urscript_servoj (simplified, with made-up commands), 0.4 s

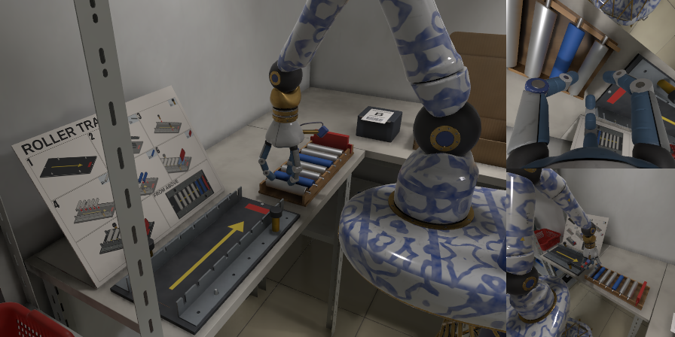R joints 8 21 -14 129 9 32 -105, 386 -120 65, 0 0 -100, 24 97 0, 43, tips 0 -29 147, 26 15 147, -25 14 147. Torso joints 510. Base. Camera 186 778 562, 26 -85 -46, -96 -29 -2
servoj([0.1310, 0.3582, -0.2470, 2.2490, 0.1606, 0.5543, -1.8270])
rq_move(178)
set_thumb([0.000, -0.029, 0.147])
set_index([0.026, 0.015, 0.147])
set_middle([-0.025, 0.014, 0.147])
set_torso([0.510])
set_base([0.000, 0.000, 0.0000])

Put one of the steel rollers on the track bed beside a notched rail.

servoj([0.1569, 0.3986, -0.2291, 2.2671, 0.1809, 0.4877, -1.8550])
set_thumb([0.000, -0.029, 0.146])
set_middle([-0.026, 0.015, 0.147])
set_base([0.000, 0.000, 0.0002])
